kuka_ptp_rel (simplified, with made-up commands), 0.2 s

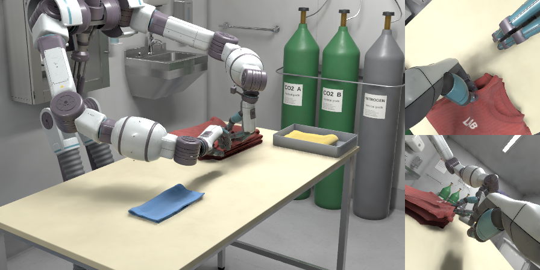R joints 61 29 -54 60 140 -67 -99, 750 -42 90, 0 74 -68, 0 68 74, 7, tips 21 44 153, 30 72 155, 6 72 155. L joints 85 30 -82 75 82 -93 44, 678 114 93, -77 1 -64, -64 1 77, 0, tips 22 -45 154, 30 -64 155, 5 -62 155. Torso joints 527. Base. Camera 1875 -1728 764, -56 78 -29, 81 58 0

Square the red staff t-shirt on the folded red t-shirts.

R: GRIP(7.1)
L: PTP_REL {A1 0.09, A2 0.05, A3 0.13, A4 0.20, A5 0.02, A6 -0.11, A7 0.29}
